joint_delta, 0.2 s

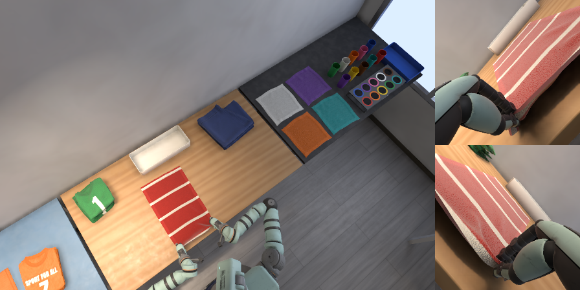R joints 79 61 -56 142 70 -117 123, 509 -115 805, 25 3 -97, 96 10 25, 2, tips 11 28 105, 18 40 105, 4 44 106. L joints 80 60 -56 142 70 -119 124, 510 112 806, 26 -2 -97, -96 9 -26, 0, tips 12 -35 104, 18 -40 105, 4 -42 106. Torso joints 80. Base. Camera 318 119 2662, 28 -28 -92, -61 -79 5

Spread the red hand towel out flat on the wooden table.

R499497496501502494504498t507540477i496475485m501484491 L498498497503503495506500t506465478i497523486m501513492 B500500500
